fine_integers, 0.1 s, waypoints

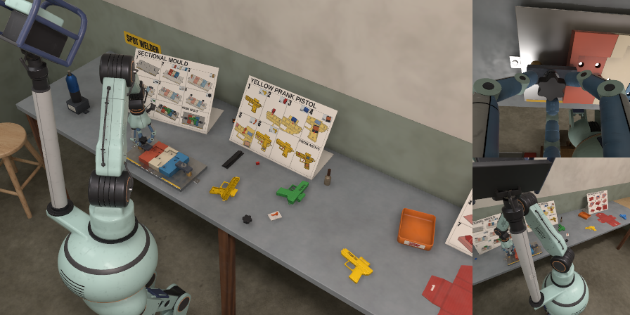R 370 276 79, -1 -1 -100, -46 -89 1, 37, tips 0 -28 146, 23 15 147, -20 14 146. Base. Camera -675 -955 1444, 59 42 -68, 58 -82 0
36996,27569,7860,30402,-7390,-90,3691,0,-2775,14626,2258,1488,14692,-2032,1383,14632,0,0,0

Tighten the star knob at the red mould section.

36945,27600,7869,30728,6188,-230,4497,0,-3031,14631,2651,1555,14599,-2532,1483,14632,13,-9,-5
